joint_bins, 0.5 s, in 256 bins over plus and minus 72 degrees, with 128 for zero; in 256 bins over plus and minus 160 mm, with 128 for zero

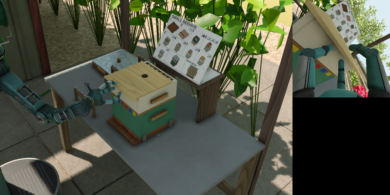R joints 60 49 77 82 -104 8, 568 -375 321, 100 3 8, -1 -87 49, 49, tips 0 -33 152, 28 16 153, -29 16 153. Torso joints 515. Base. Camera -105 -1653 1360, 45 66 -61, 83 -56 1

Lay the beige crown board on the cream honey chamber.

130 133 116 135 128 116 85 128 128 128 128 128 128 128 128 128 128 128 128 128
